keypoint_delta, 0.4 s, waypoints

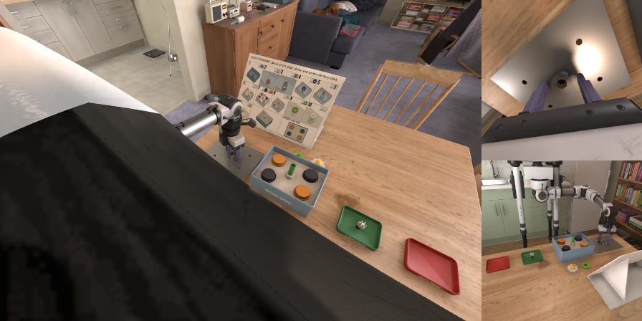R -35 561 495, 0 100 0, 56 0 -83, 58. Base. Camera 589, 0 78 63, 100 0 0

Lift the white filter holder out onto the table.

R526432482499501500499501501 B500500500
